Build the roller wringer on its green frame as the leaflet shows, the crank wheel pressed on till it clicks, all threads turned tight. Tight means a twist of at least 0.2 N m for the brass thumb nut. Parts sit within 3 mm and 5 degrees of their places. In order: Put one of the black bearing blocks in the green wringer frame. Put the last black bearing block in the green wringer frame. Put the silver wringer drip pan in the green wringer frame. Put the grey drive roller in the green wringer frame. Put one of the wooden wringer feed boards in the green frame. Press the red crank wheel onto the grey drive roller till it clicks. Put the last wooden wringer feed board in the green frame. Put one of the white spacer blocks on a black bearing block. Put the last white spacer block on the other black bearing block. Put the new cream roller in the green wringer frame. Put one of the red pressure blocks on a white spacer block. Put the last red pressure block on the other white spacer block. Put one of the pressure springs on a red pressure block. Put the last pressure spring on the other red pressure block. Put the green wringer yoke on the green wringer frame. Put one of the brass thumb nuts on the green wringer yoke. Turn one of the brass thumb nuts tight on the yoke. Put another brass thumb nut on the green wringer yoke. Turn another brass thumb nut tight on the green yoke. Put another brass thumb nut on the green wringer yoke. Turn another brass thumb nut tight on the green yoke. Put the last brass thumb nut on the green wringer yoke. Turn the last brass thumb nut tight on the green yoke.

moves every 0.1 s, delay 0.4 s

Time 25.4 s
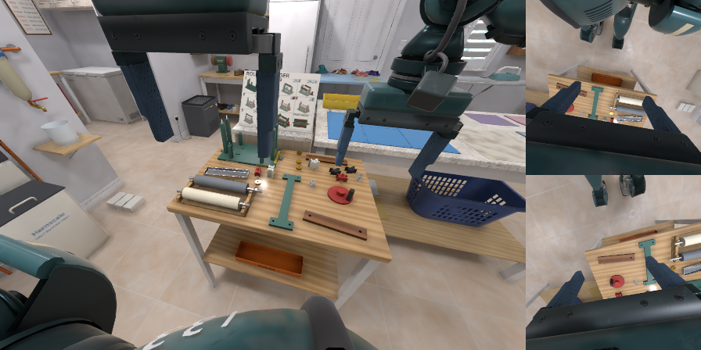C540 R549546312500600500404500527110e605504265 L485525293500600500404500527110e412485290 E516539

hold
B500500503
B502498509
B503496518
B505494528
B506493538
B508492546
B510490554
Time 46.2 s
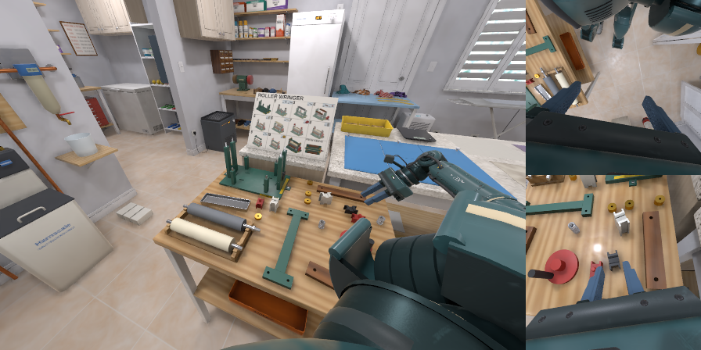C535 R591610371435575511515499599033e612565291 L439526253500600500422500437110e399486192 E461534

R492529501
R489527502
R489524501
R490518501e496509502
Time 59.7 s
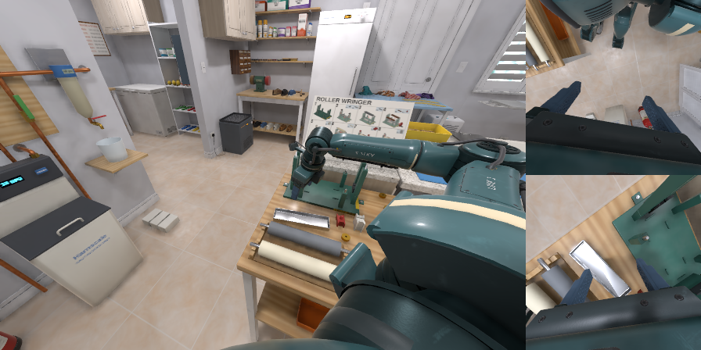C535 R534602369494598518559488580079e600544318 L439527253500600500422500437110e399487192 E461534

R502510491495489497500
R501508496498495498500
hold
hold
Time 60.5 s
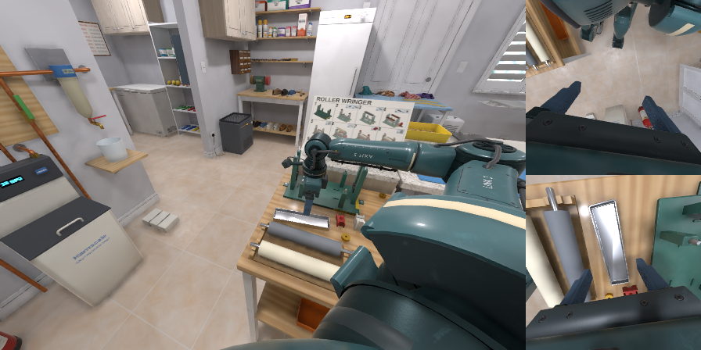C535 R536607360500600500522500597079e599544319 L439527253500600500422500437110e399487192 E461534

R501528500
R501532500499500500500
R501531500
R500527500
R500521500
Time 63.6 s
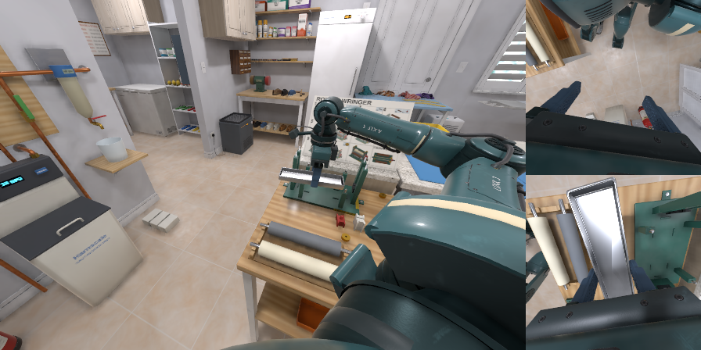C535 R543582369499600499525501597055e599542320 L439527253500600500422500437110e399487192 E461534

R531492541501504500500e484493513
R529501538501504499500e484492512
R521515528
R512528517
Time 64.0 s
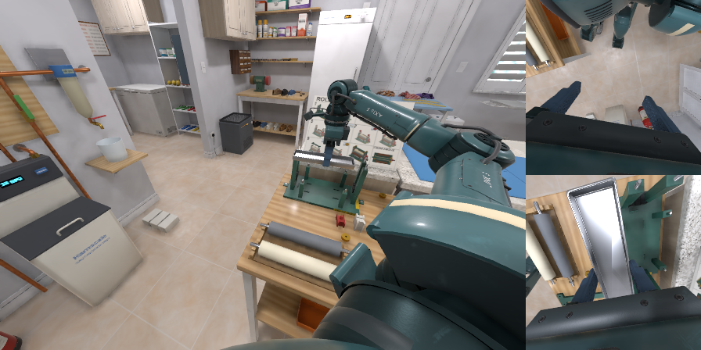C535 R556575386499600499532501595055e594541325 L439527253500600500422500437110e399487192 E461534

R505534508
R502534502
R500533500
R500533499
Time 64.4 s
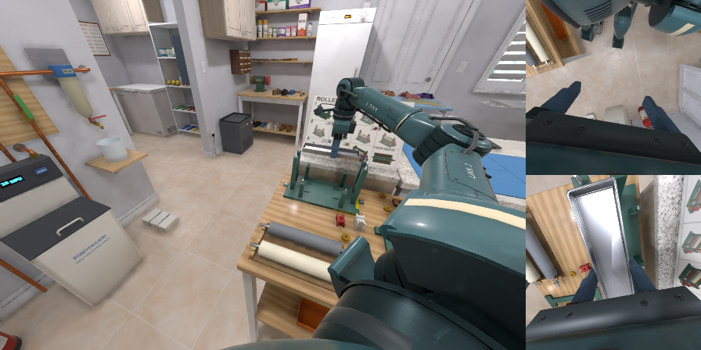C535 R565580398499600500535501594055e589540329 L439527253500600500422500437110e399487192 E461534

R500533500
R500533500
R500532500
R500532499
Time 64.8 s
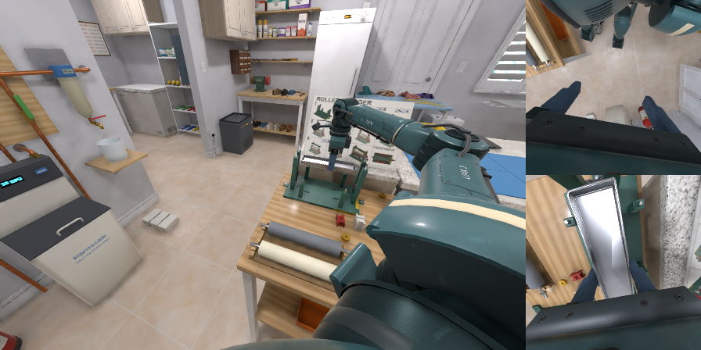C535 R566595399499600500535500594055e590542328 L439527253500600500422500437110e399487192 E461534

R500531499
R500530500
R500523500
R500515500
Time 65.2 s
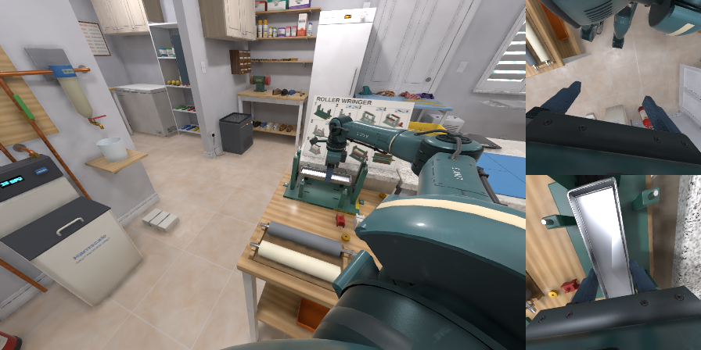C535 R566609399499600500535500594055e590545328 L439527253500600500422500437110e399487192 E461534

R500507500
hold
hold
hold
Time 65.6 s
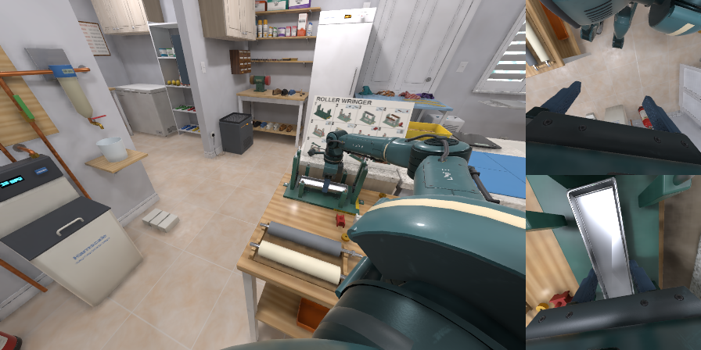C535 R566619399499600500535500594055e588547329 L439527253500600500422500437110e399487192 E461534

hold
R501501499
R501503499
R501505499499501501500
R500505500
R500505500
R500505500
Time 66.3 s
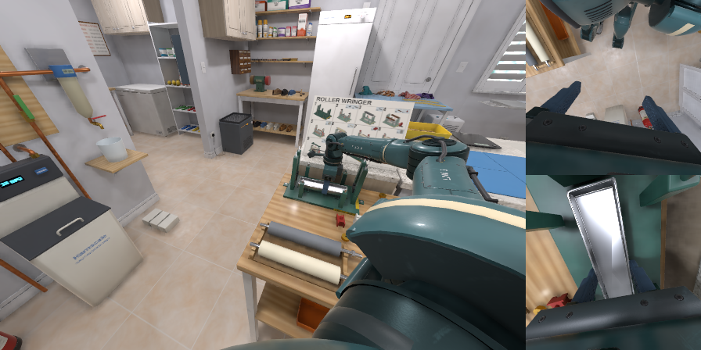C535 R566621399499600500535500594055e588547329 L439527253500600500422500437110e399487192 E461534

R500505500
R500505500
R500504500
hold
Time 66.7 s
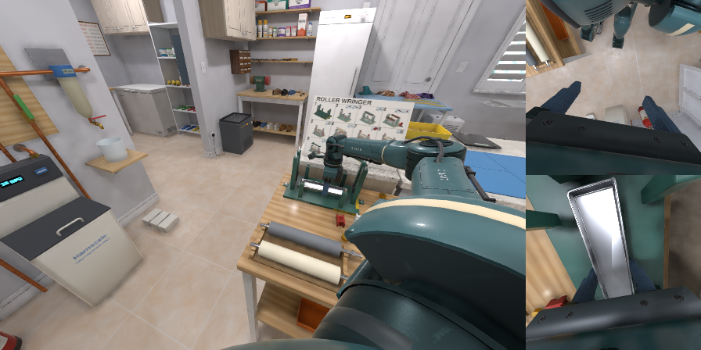C535 R566623399499600499536501593055e588548330 L439527253500600500422500437110e399487192 E461534

R500500500
hold
hold
hold
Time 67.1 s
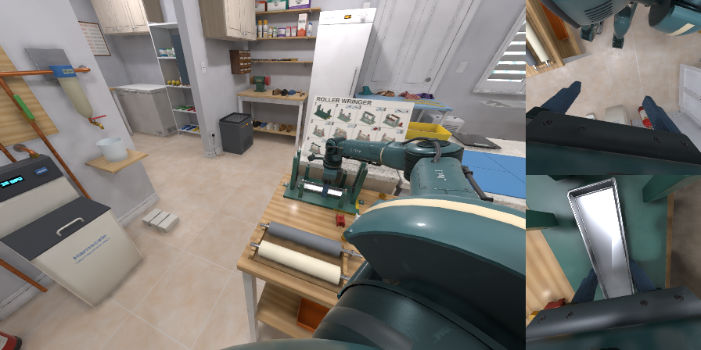C535 R566624399499600500536501593055e587548330 L439527253500600500422500437110e399487192 E461534

hold
hold
R500500500500500500510
hold
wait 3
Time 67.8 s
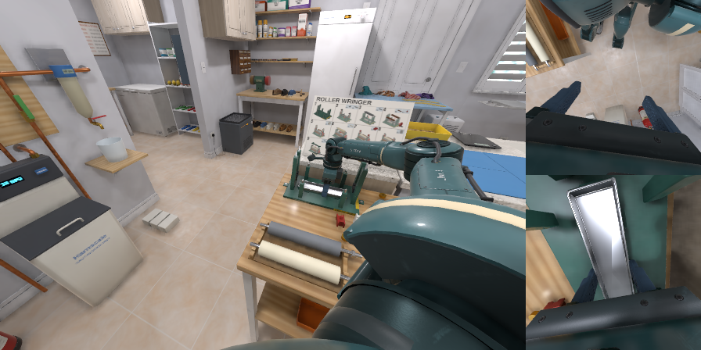C535 R566624399499600500536501593055e587548330 L439527253500600500422500437110e399487192 E461534

hold
R500486499
R498473497500500500503
R490469484
R482473468
R476480458
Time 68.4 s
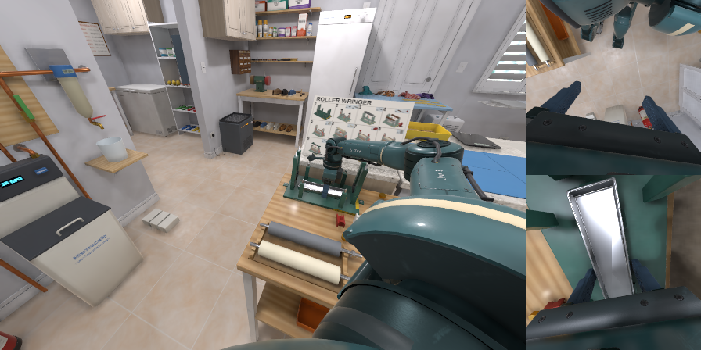C535 R566624399499600499536501593065e588547330 L439527253500600500422500437110e399487192 E461534

R473486453
R471489450
R471489450
R471489450499500500500
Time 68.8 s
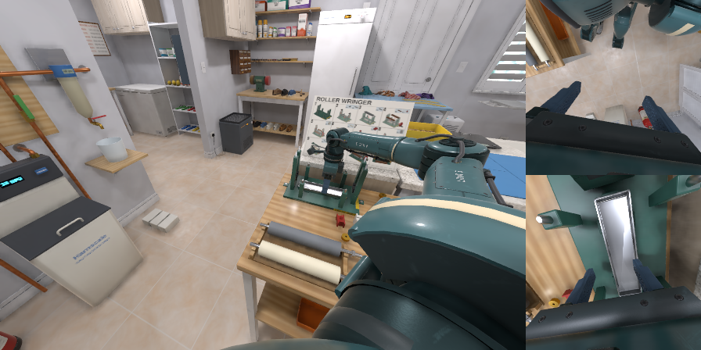C535 R561612390499600500536501593068e596545323 L439527253500600500422500437110e399487192 E461534

R471489450
R471489450499500500500
R471489451
R473490453
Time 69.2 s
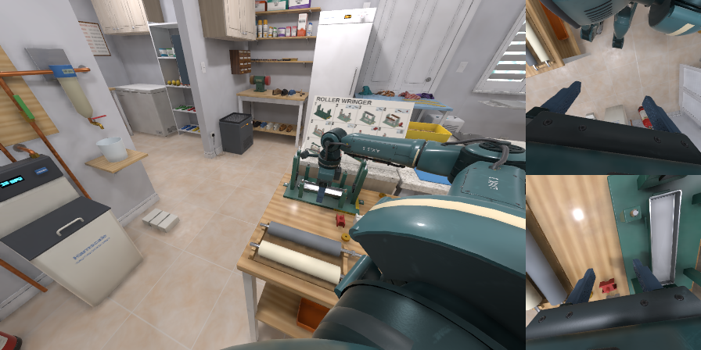C535 R549607369499600500536500593068e602543315 L439527253500600499422500437110e399487192 E461534

R475492457
R481499467
R488504479
R494505491
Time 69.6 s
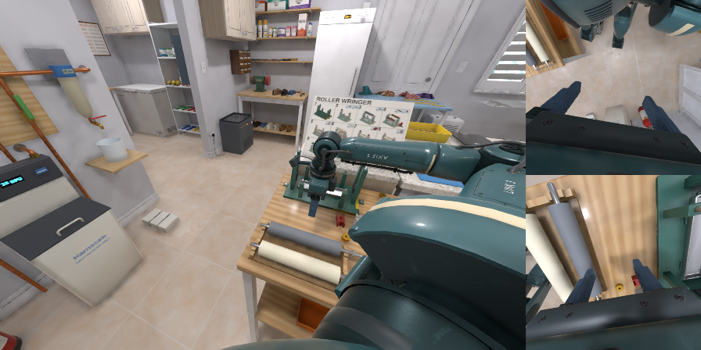C535 R537602349500600500536500593068e604543314 L439527253500600500422500437110e399487192 E461534

R498502497
hold
R500500500
hold
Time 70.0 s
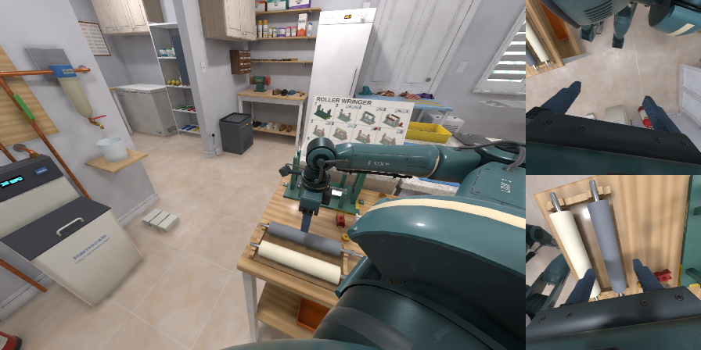C535 R531602337500600500536500593068e602543316 L439527253500600500422500437110e399487192 E461534

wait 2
R500509500
R500520500
R500528500
R500531500
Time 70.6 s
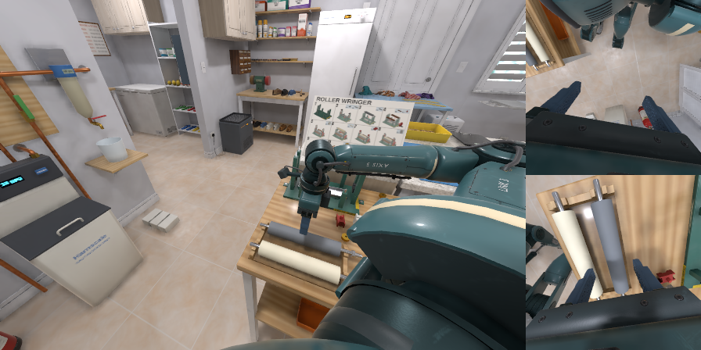C535 R530602336500600499536501593068e602543316 L439527253500600500422500437110e399487192 E461534

R500531500
R500527500
R500521500
R500516500
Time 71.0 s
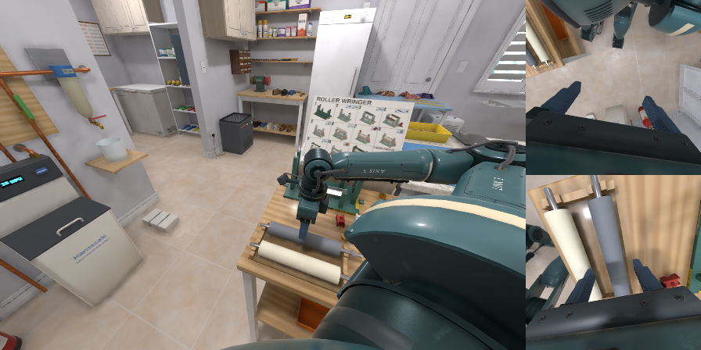C535 R530611336500600499536501593068e601543317 L439527253500600500422500437110e399487192 E461534

R500509500
hold
hold
R499499500500499500467
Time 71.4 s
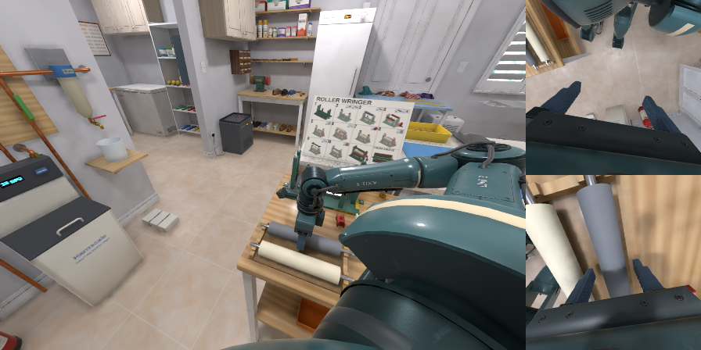C535 R530621336500600499536501593068e600545319 L439527253500600500422500437110e399487192 E461534

hold
R500500500
hold
hold
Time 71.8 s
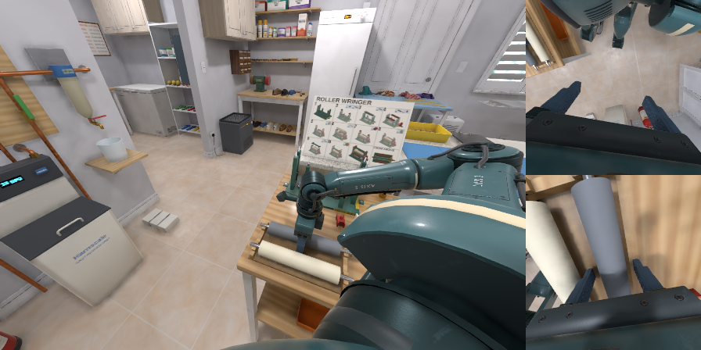C535 R530623336500600499536501593068e599545319 L439527253500600500422500437110e399487192 E461534

hold
hold
hold
R500487499
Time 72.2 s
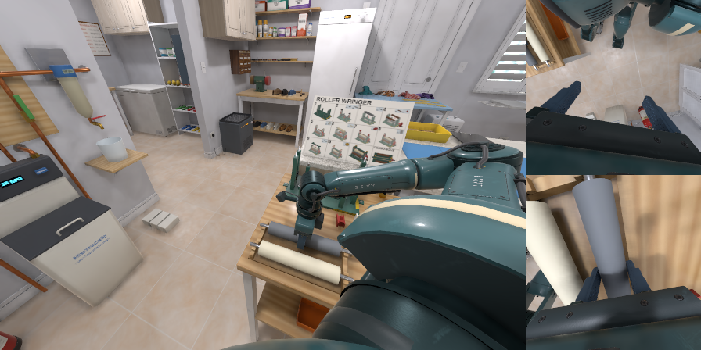C535 R530623337500600499535500594043e599545319 L439527253500600500422500437110e399487192 E461534

R501473501
R504462509
R509458518
R514461530500501500500
R519465539
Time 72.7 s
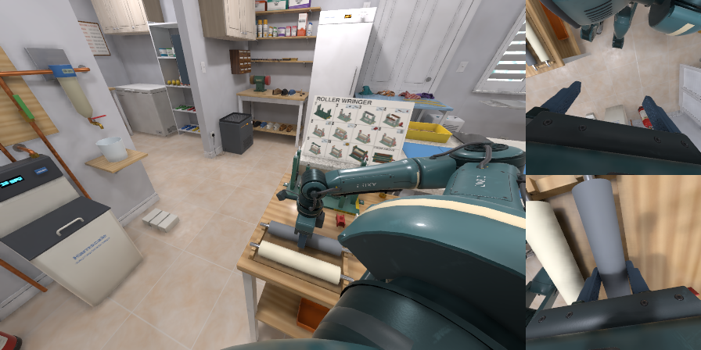C535 R530618336500600499535501594043e601544318 L439527253500600499422500437110e399487192 E461534

R521469542
R522469541
R522469541
R521470541
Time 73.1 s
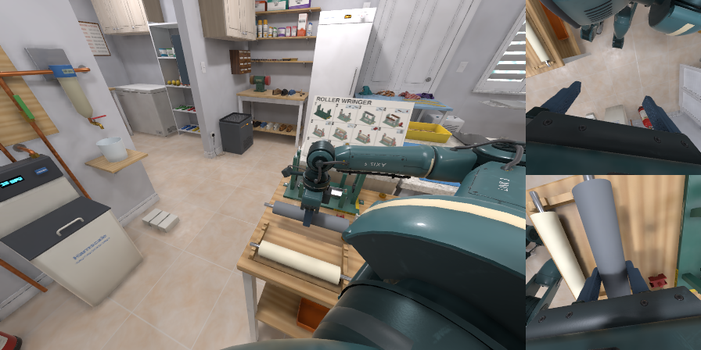C535 R536602348500600499536501593043e603542315 L439527253500600500422500437110e399487192 E461534

R521470542
R522469542
R522469542
R521469541501500499500
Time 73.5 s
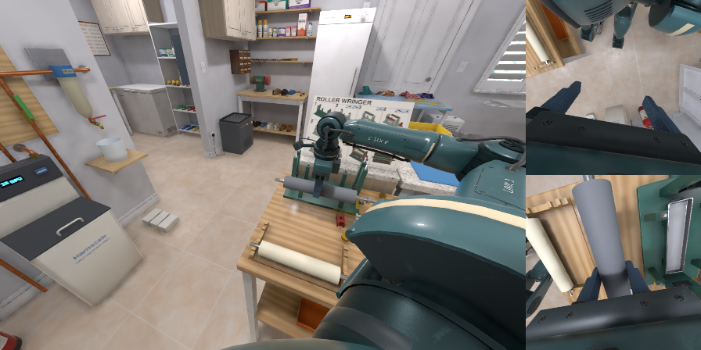C535 R545590365499600498535502593043e602542316 L439527253500600500422500437110e399487192 E461534

R521470542
R520473541
R519488537e476494518
R516505531
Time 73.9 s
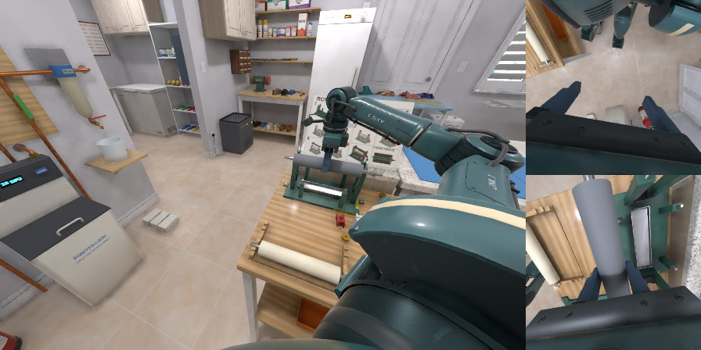C535 R554577383499600498535502594043e595542323 L439527253500600500422500437110e399487192 E461534

R510520520
R504530508
R501533501
R500532499
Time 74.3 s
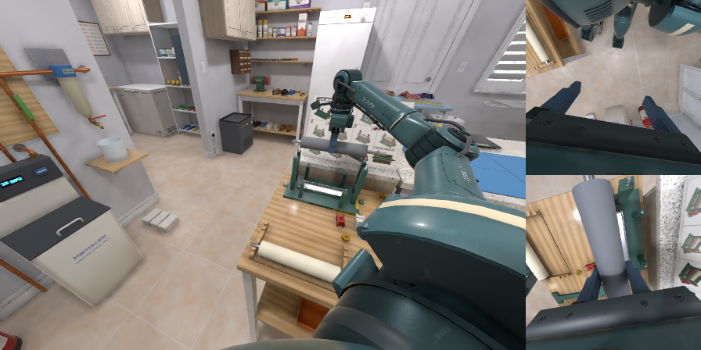C535 R562573398499600499535502594043e586541331 L439527253500600500422500437110e399487192 E461534

R500531499
R500531499
R500530499
R500528499
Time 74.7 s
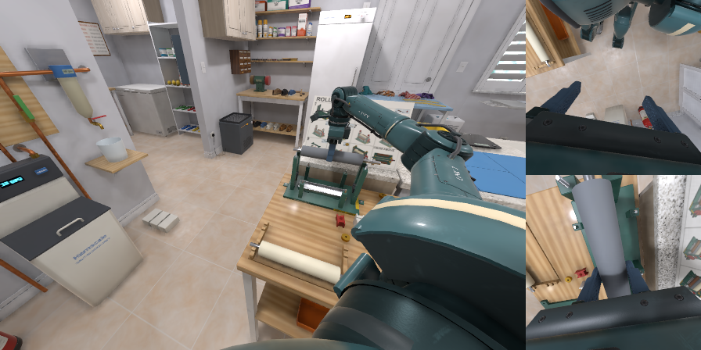C535 R563587400500600499535501593043e587544330 L439527253500600500422500437110e399487192 E461534

R500521499
R500514500
R500506500
hold
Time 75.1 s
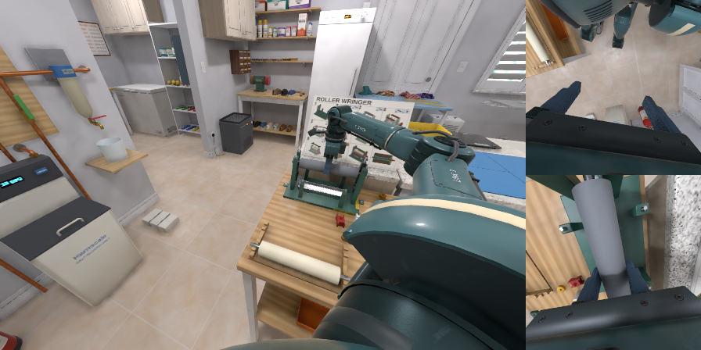C535 R563601400500600499536501593043e588546329 L439527253500600500422500437110e399487192 E461534

hold
hold
hold
hold
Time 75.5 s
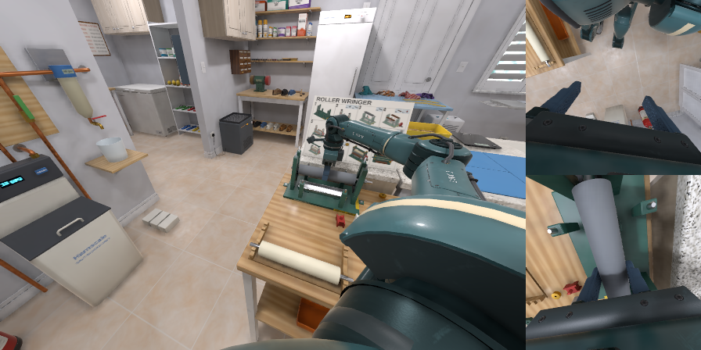C535 R563605400500600499536501593043e588547329 L439527253500600500422500437110e399487192 E461534

R500498499
R500500499
R499503499
R499504499
R499504499500500501500
R499503499
R500503499
R500503500
R500504500
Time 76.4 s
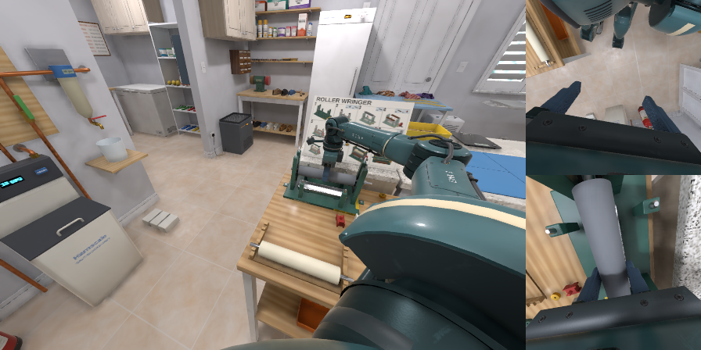C535 R563607400500600499536501593043e588548329 L439527253500600500422500437110e399487192 E461534

R500504500
R500504499
R500503499
R500502500
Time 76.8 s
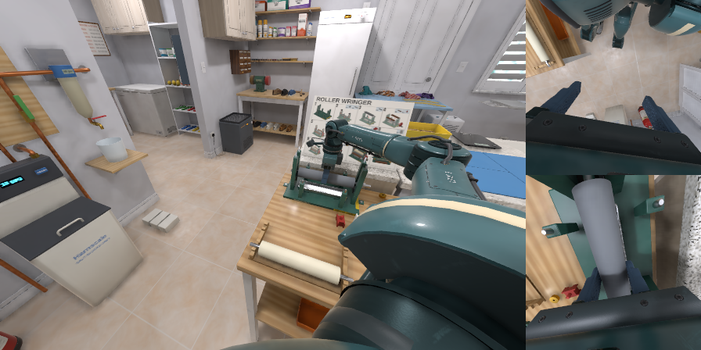C535 R563609400499600499536501593043e588548329 L439527253500600500422500437110e399487192 E461534

R500500500
hold
hold
R500498500
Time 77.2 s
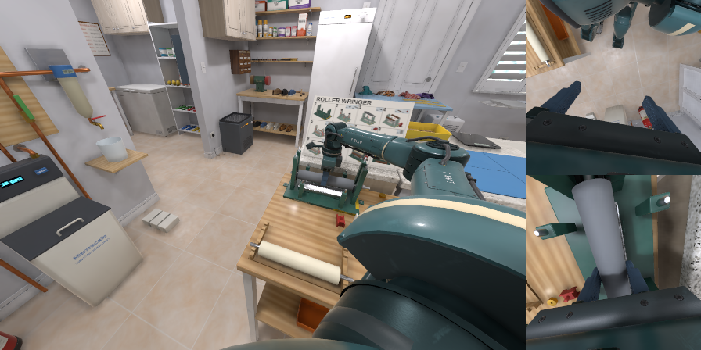C535 R563612400499600499536501593043e588548329 L439527253500600500422500437110e399487192 E461534

hold
hold
hold
R500500500500500500510
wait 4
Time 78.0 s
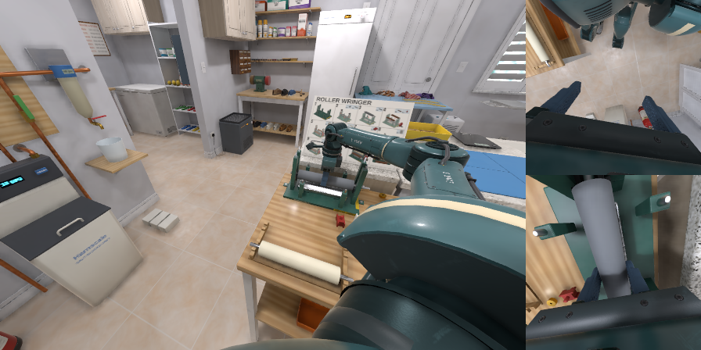C535 R563612400499600499536501593043e588548329 L439527253500600500422500437110e399487192 E461534

hold
R500486500
R500471500
R500455500
R500448500500500500511
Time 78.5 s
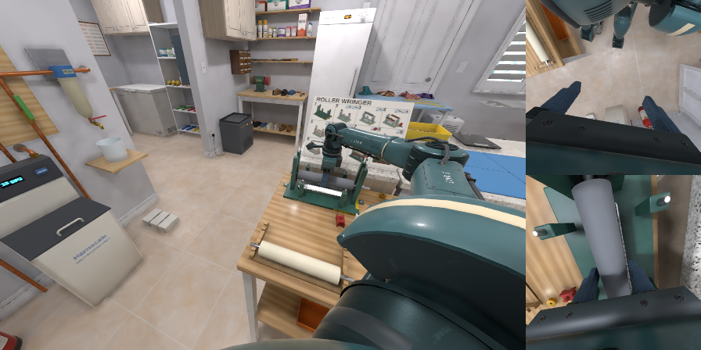C535 R563612400499600499536501593053e588549330 L439527253500600500422500437110e399487192 E461534

R501443501
R501443501
R500442501
R501445498
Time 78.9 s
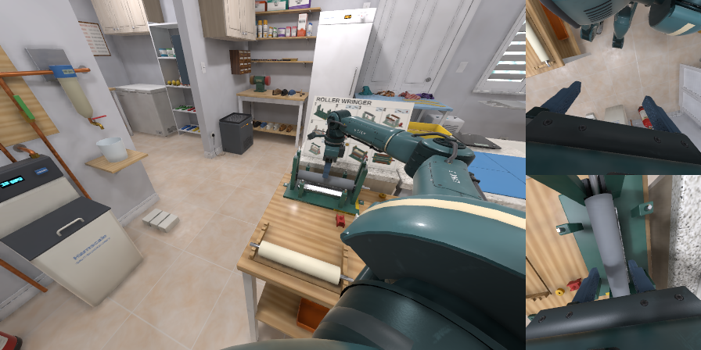C535 R563595400499600500536501593055e589546329 L439527253500600500422500437110e399487192 E461534

R507457486
R514473474500501499500e519493484
R520500464500502499500e535500471
R521523460
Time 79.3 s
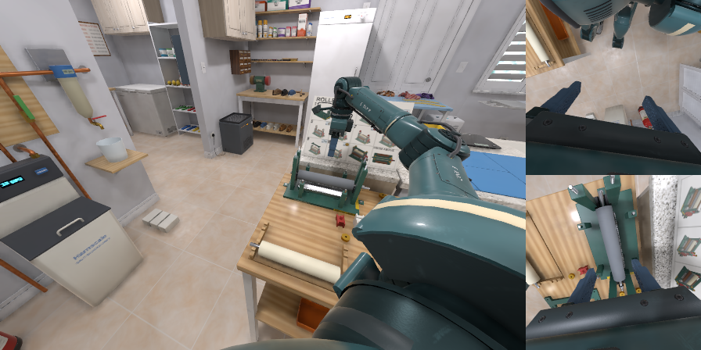C535 R564571400498600500535501594064e585541332 L439527253500600500422500437110e399487192 E461534

R522534458499501500500
R522535457499502500500
R521534457e531506453 Le500500499
R522534457500501501500e527506452
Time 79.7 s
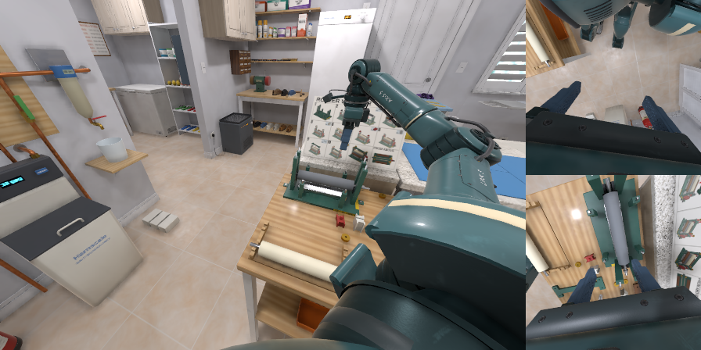C535 R571568386500600500537500593064e597541322 L439527253500600500422500437110e399487192 E461534

R522534458500502501500e524505451
R523532456e518504451 Le501500500
R523529456499501500500e514503451
R523526455499501500500e511503448
